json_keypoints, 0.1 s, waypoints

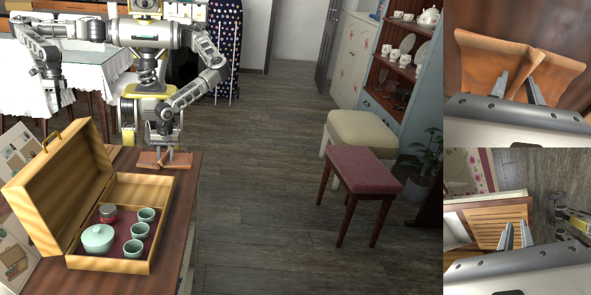R 350 -331 182, 10 0 -99, -99 0 -10, 16. L 464 107 14, 0 0 -100, -2 -100 0, 37. Base. Camera 1645 204 726, -87 10 -48, 8 100 6
{"right": {"points": [338.0, -330.5, 301.6, 368.2, -331.0, 184.1, 332.5, -330.9, 180.4]}, "left": {"points": [463.7, 106.5, 133.8, 463.8, 78.1, 13.8, 464.7, 135.5, 13.9]}, "base": [0.0, 0.0, 0.000]}

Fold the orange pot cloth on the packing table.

{"right": {"points": [337.1, -330.1, 300.9, 367.8, -330.9, 183.5, 332.1, -330.7, 179.7]}, "left": {"points": [462.8, 108.2, 128.8, 462.4, 83.4, 8.5, 463.6, 135.8, 9.1]}}
